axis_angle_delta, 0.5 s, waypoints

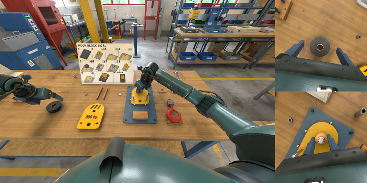R 565 -122 904, 33 19 -93, 51 -86 1, 40. L 552 420 927, 39 4 -92, 4 -100 -2, 108. Base. Head -11 44. Camera 110 -16 1336, 71 -14 -69, -19 -98 0

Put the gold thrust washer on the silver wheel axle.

right position: 0.0 0.0 -1.3; gripper: 3.8
left position: 0.0 0.0 0.0
base: 0.0 0.0 0.0
